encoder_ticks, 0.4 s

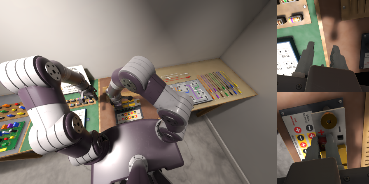R joints -46 17 33 102 0 29 -45, 304 61 97, 0 0 -100, 100 1 0, 15. L joints 9 14 26 107 0 33 -28, 398 245 135, -1 0 -100, -33 -94 0, 33. Torso joints 742. Base. Camera 9 -14 753, 51 -11 -85, -22 -98 0
1527,2239,2425,3205,2049,2373,1536,15,2153,2210,2344,3268,2046,2422,1727,33,742,0,0,2048

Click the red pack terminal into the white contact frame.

1527,2238,2425,3206,2049,2373,1537,28,2153,2209,2344,3269,2046,2421,1726,33,743,0,0,2048
